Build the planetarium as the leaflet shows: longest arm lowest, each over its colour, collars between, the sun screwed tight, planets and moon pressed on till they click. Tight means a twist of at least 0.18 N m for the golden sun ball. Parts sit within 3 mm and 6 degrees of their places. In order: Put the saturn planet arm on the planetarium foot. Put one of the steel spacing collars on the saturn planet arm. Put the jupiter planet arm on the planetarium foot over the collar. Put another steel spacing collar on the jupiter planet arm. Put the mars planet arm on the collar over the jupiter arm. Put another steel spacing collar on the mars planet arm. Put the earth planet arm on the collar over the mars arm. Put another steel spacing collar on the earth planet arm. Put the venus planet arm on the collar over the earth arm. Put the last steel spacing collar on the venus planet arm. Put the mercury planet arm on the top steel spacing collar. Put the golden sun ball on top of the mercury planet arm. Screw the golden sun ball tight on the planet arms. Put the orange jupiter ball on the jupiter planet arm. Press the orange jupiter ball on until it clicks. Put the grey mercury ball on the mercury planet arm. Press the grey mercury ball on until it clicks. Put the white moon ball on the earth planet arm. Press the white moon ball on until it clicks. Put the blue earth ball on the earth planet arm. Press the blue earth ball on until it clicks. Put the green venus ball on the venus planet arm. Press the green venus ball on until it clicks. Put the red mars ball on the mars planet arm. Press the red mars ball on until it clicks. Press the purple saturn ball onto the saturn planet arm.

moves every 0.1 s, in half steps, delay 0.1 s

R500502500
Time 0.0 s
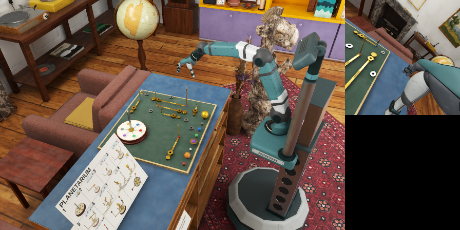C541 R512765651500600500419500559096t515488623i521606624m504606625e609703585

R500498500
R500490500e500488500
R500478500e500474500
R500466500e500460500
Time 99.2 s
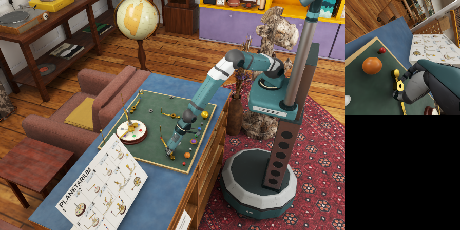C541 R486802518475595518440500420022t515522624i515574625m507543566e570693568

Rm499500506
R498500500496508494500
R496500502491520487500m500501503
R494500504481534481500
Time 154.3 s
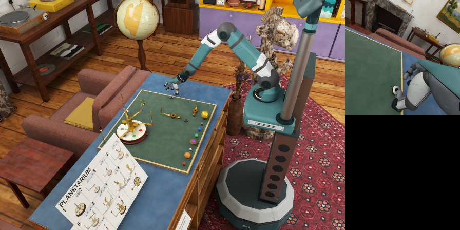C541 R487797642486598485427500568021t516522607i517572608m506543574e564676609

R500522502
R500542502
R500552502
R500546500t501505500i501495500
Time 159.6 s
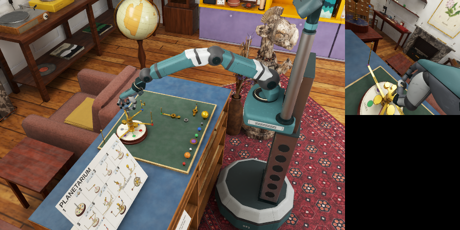C541 R429761561496598480402500520010t518529607i518563609m506545563e546691575

R500528502
R502528500
R502530500
R500536500
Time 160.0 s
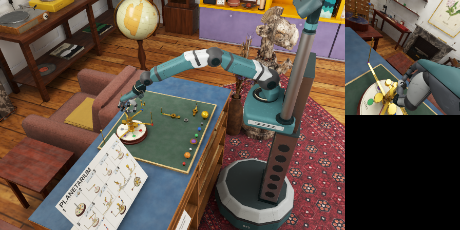C541 R429767561496598480402500520010t518529607i518563609m506545563e545693575

R500546500
R500548500
R500540500
R500524500
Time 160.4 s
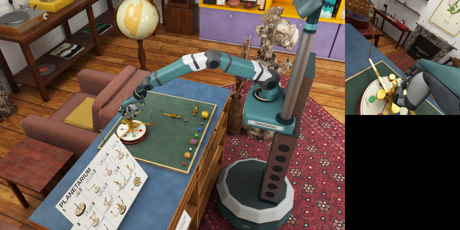C541 R429776561496598480402500520010t518529607i518563609m506545563e543697575

hold
hold
Rt500502499i500495498
R500500500t500501499i500498499
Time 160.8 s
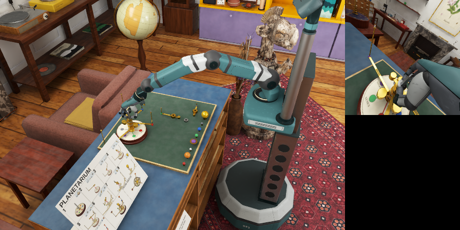C541 R429777561496598480402500520010t518529607i518563609m506545563e543697575

Rt500499500i500501500
Rt499496500i500503500
Rt499494500i500505500
Rt499492501i499508499m500499505
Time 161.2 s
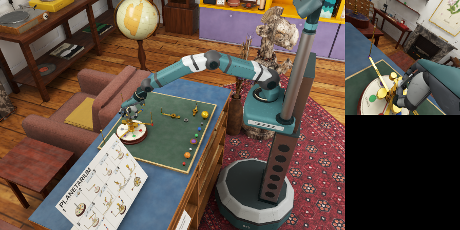C541 R429777561496598480402500520015t517525607i518566609m506545563e543697575

Rt499497500i499505499m500498507
Rt500500499m500499509
R500500500m500500506
R500492500m500501504
